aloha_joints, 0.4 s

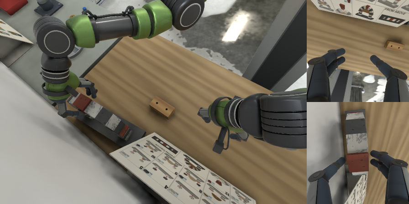R joints 18 43 69 18 -77 153, 738 -401 238, -1 0 -100, -98 -18 1, 59, tips 0 -39 145, 12 38 146, -12 38 146. L joints -22 24 100 36 -103 141, 530 -32 231, -12 -1 -99, 20 -98 -1, 60, tips 0 39 145, 12 -38 146, -12 -38 147. Torso joints 725. Base. Camera 722 -28 739, -23 -36 -91, -66 74 -13
[-0.376, 0.426, 1.753, 0.635, -1.789, 2.454, 0.48, 0.000, 0.039, 0.145, 0.012, -0.038, 0.146, -0.012, -0.038, 0.147, 0.316, 0.757, 1.199, 0.323, -1.339, 2.667, 0.47, 0.000, -0.039, 0.145, 0.012, 0.038, 0.146, -0.012, 0.038, 0.146, 0.725, 0.000, 0.000, 0.000]

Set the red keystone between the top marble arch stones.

[-0.375, 0.425, 1.754, 0.635, -1.790, 2.454, 0.48, 0.000, 0.039, 0.145, 0.012, -0.038, 0.146, -0.012, -0.038, 0.147, 0.318, 0.773, 1.241, 0.319, -1.395, 2.684, 0.51, 0.000, -0.043, 0.146, 0.012, 0.042, 0.146, -0.012, 0.042, 0.146, 0.725, 0.000, 0.000, 0.000]
